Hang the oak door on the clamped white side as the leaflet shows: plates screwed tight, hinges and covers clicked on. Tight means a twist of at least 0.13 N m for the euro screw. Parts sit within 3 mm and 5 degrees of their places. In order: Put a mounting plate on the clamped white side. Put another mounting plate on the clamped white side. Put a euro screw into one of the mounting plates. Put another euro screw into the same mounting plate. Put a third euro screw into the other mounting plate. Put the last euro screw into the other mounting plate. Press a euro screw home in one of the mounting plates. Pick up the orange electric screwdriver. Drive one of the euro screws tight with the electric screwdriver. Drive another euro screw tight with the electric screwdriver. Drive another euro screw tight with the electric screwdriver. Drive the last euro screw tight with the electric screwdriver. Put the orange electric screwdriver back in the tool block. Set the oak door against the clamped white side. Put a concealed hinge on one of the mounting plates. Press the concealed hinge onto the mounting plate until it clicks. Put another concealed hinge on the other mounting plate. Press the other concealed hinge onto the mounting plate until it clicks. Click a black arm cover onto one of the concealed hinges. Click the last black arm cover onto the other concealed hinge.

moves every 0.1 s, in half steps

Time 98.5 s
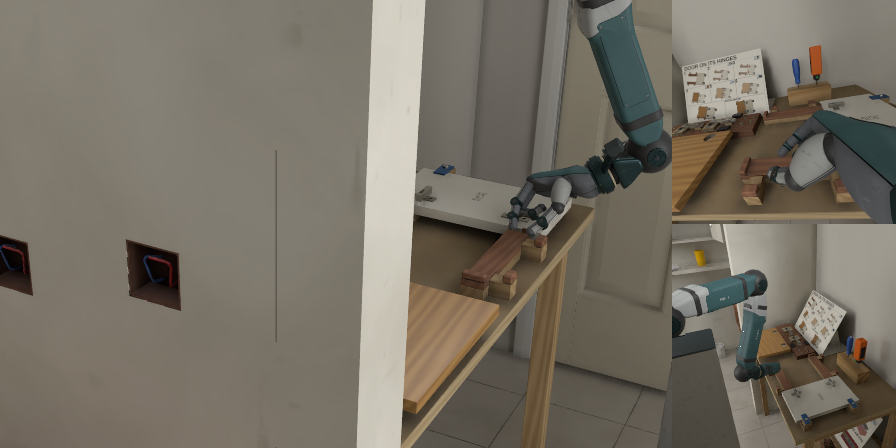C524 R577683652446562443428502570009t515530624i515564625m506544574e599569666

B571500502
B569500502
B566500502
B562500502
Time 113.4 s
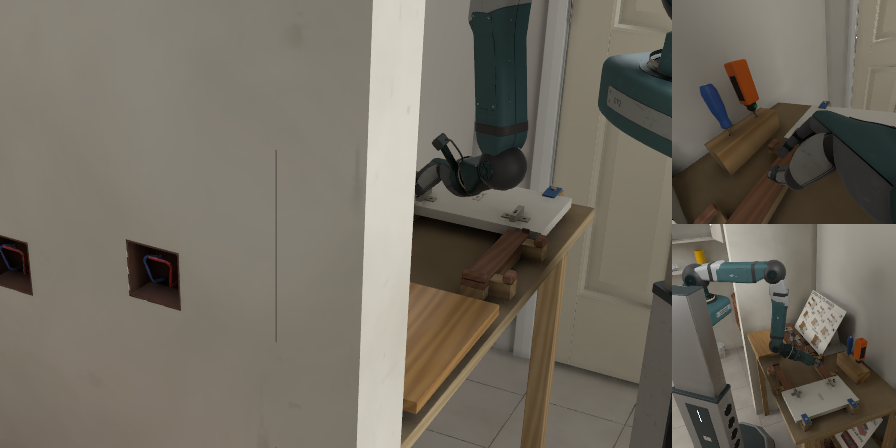C524 R531686691422560515520502598009t515530624i515564625m506544574e564568657

R456506398501478502500
R456506398499478503500
R458506398499478503500
R458506398499476503500
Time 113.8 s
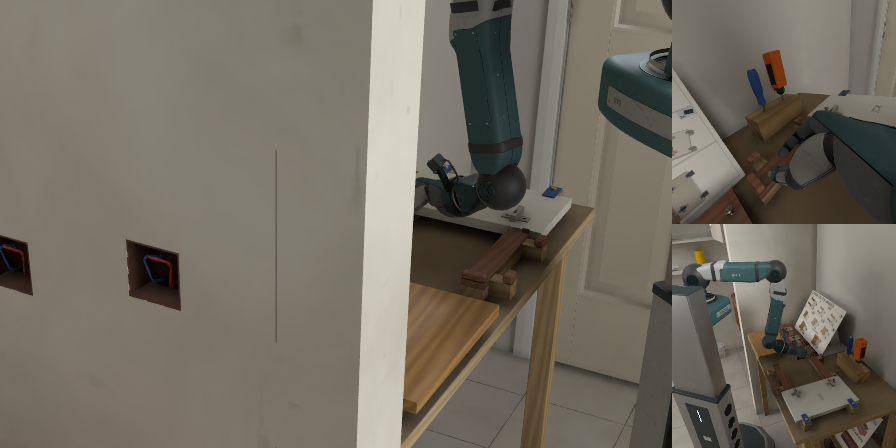C524 R522687666419559502503502600009t515530624i515564625m506544574e554571648

R458506398501476502500
R458508402501476504500
R464516423499480503500
R473528448499486503500
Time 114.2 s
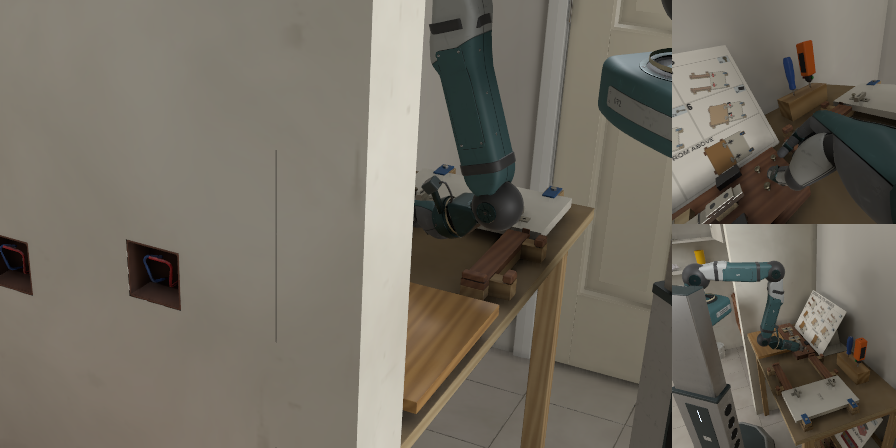C524 R515688648419558490488501599009t515530624i515564625m506544574e545575637

R480532471
R487530487500496500500
R491524497
R494518500
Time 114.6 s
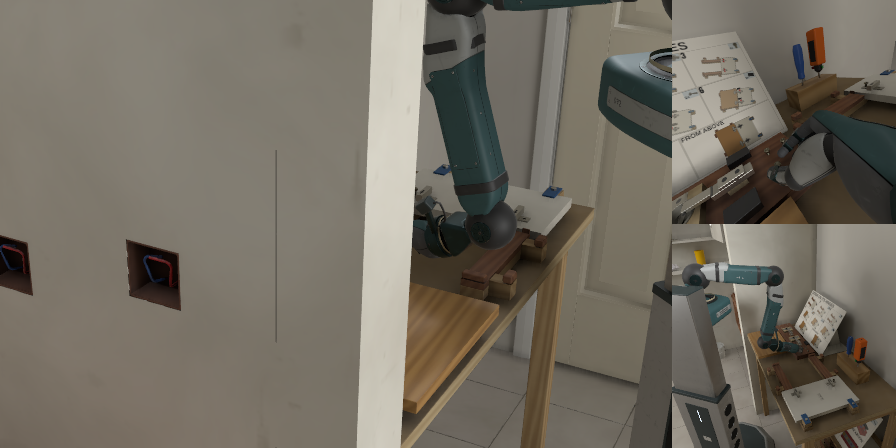C524 R511695643419557485483501599009t515530624i515564625m506544574e543581633

R497512499500500500500
hold
R500502500
hold
hold
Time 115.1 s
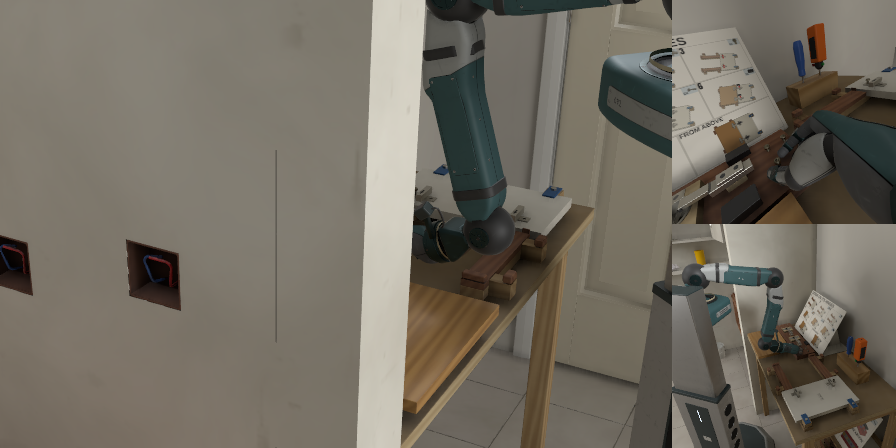C524 R511697643419557485483502598009t515530624i515563626m506544574e543583633

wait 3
Ri500500501
hold
Rt500499500
Ri500501500
Rt500505500i501494500
hold
Ri501493500
Rt499505500i500493500
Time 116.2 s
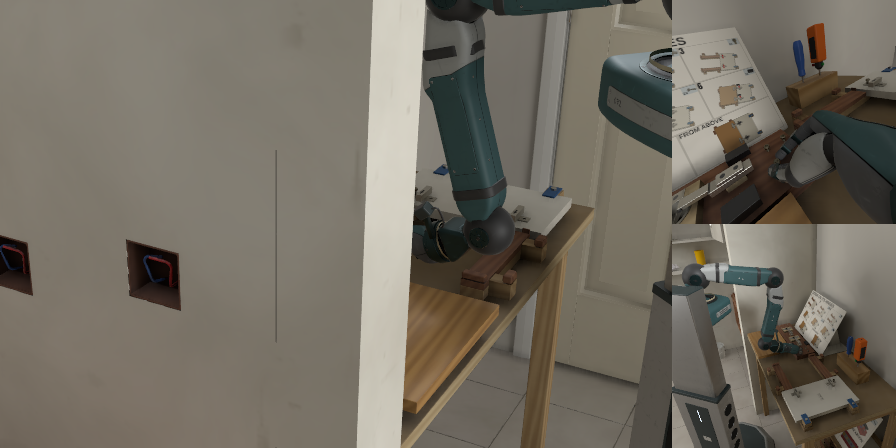C524 R511697643419557485483502598002t516534625i516558626m506544574e543583633

Rt500501499i500497499
Rt499502499i500496498m500500499
R500500500t500502499i501496498m500500498
Ri500498498
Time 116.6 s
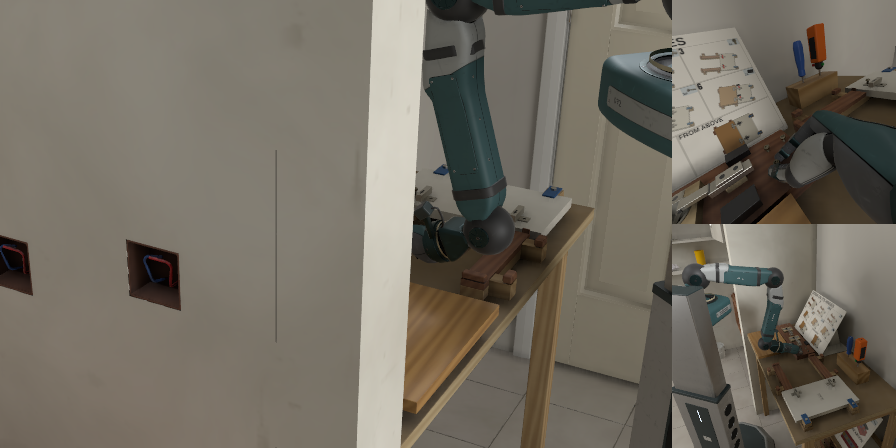C524 R510697643419557485483502598002t515533625i516555626m506544573e543583633

Rm500500498
hold
R500500500
hold
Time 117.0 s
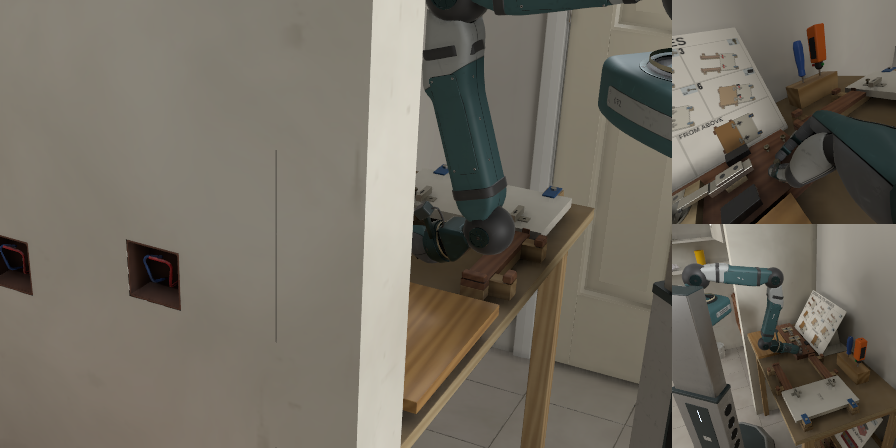C524 R511697643419557485483502598002t515534625i516556626m506544572e543583633

hold
R500496500
R500492500
hold
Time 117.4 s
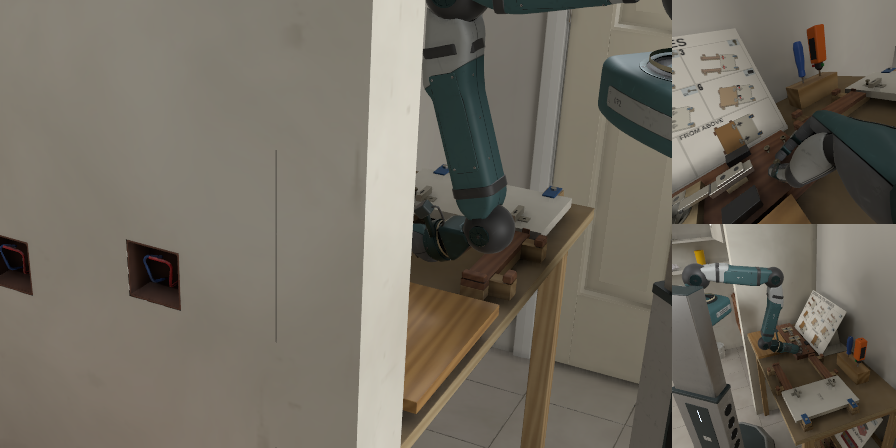C524 R511696643419557485483502598002t515533625i516556625m506544572e543582633

hold
hold
R500494500
R500490500
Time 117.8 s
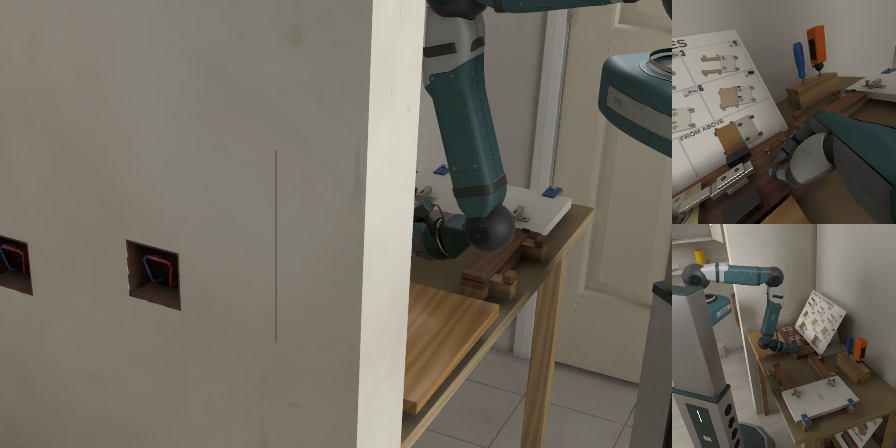C524 R511696643419557485483502598002t515533625i516556625m506544572e543582633

R500488500
R501484502
R507462515500504500500
R516444530500508500500
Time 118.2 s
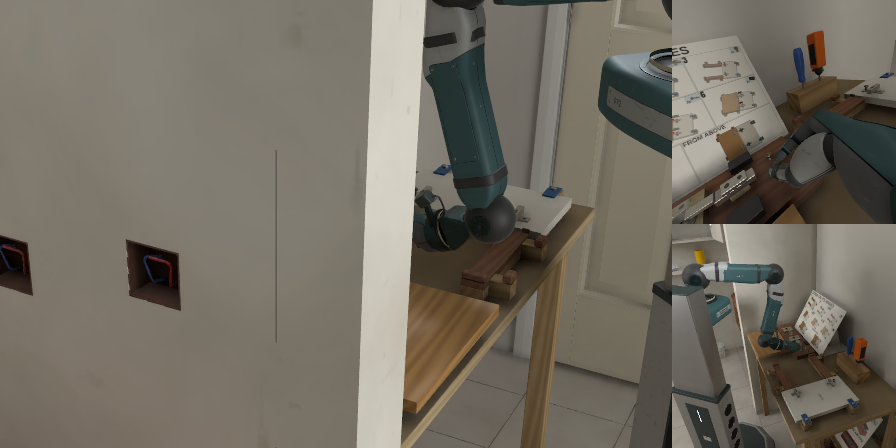C524 R511691644419557486484501599002t515533625i516556625m506544572e543577634

R530458553500516500500
R540484571500520500500
R546498582500522500500
R546500584500524500500
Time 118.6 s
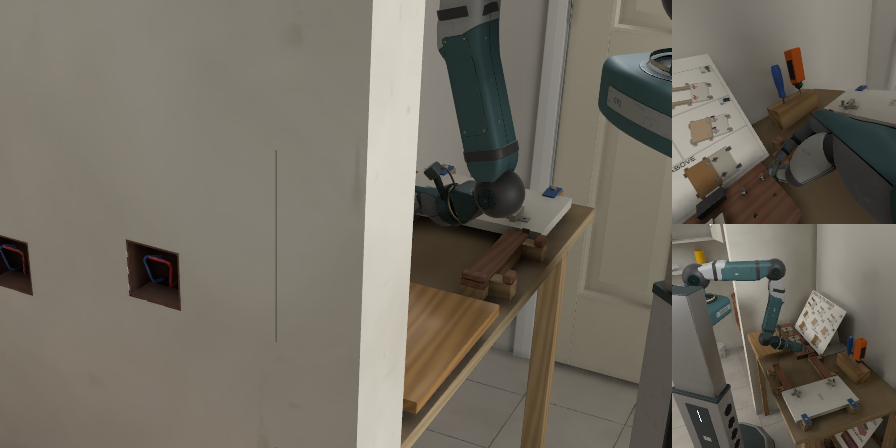C524 R518685658418558497497502600002t515533625i516556625m506544572e550571643

R546500584500522500500
R549502585500522500500
R549502585500522500500
R549500587500522500500
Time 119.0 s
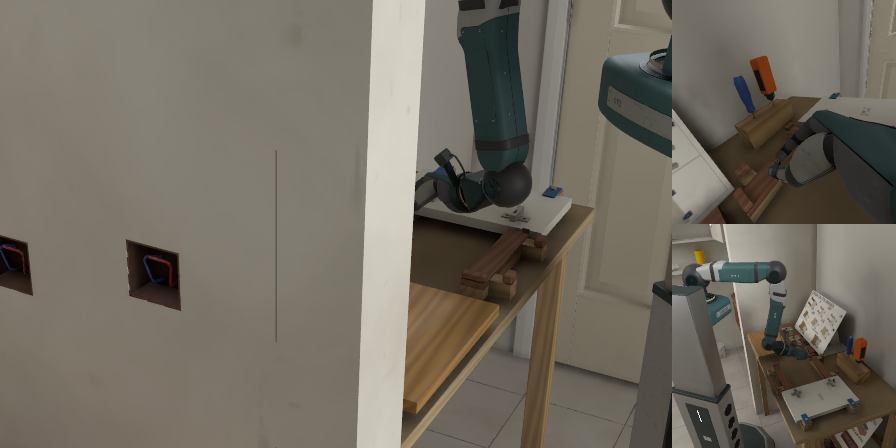C524 R526686674418557508511502599002t515533625i516556625m506544572e559571653

R549500587500520500500
R549500585500520500500
R549500585500518500500
R549498587500518500500
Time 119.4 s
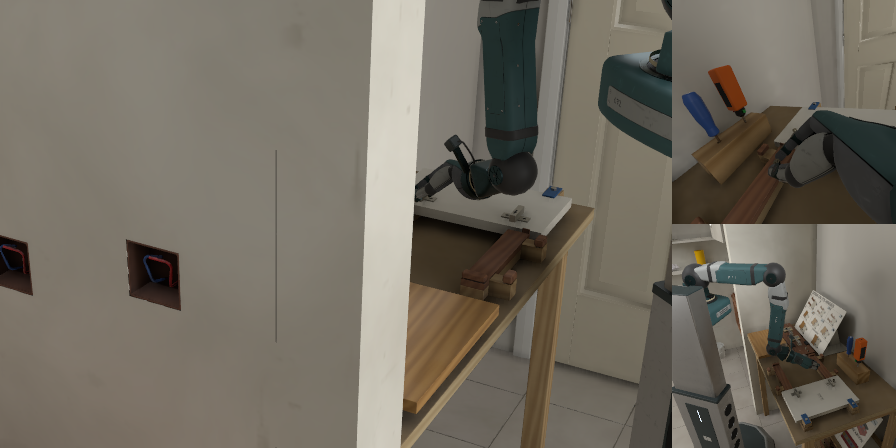C524 R536686692420557520526502597002t515533625i516556625m506544572e569570660

R549498587499518498500
R548500583499516498500
R540506571500514500500
R532512553500510500500
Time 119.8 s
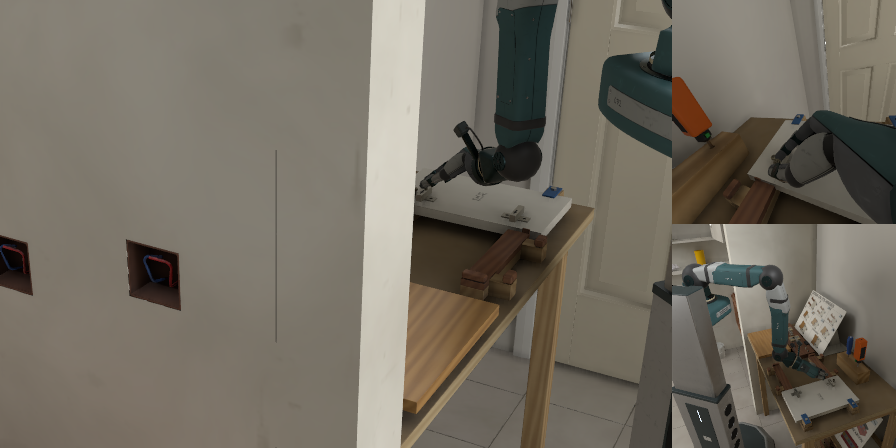C524 R545686710424557529538502593002t515533625i516556625m506544572e578570665

R520518529
R510522511502502499500
R505518503
R503510501
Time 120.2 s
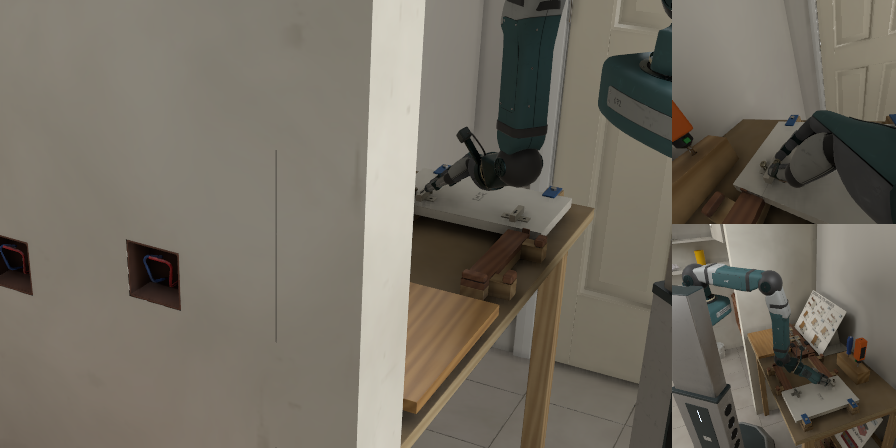C524 R548690716425557533541502591002t515533625i516556625m506544572e580574666

hold
hold
hold
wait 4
R500504500
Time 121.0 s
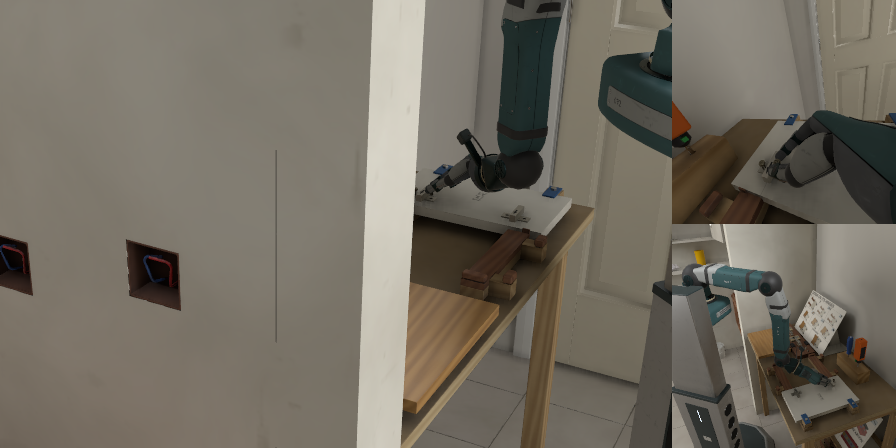C524 R548691716425557533541502591002t515533625i516556625m506544572e580575666

R501506497
R501506497
R500506500
hold
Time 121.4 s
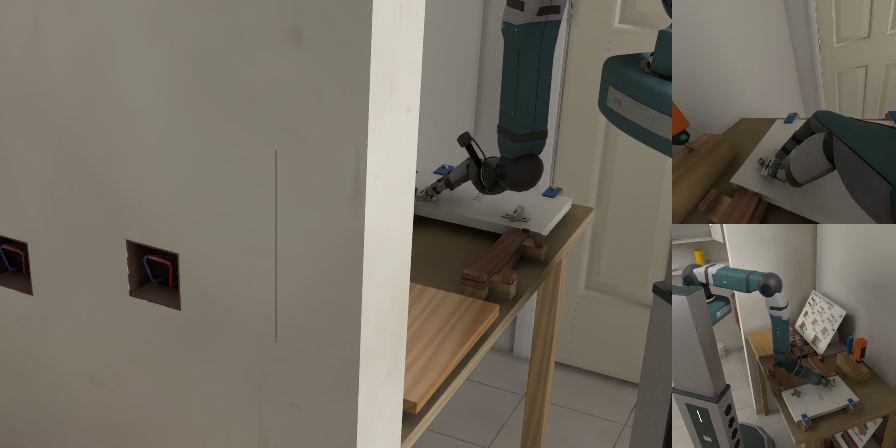C524 R548692716425557533541502591002t515533625i516556625m506544572e580576666

R500504500
hold
hold
hold
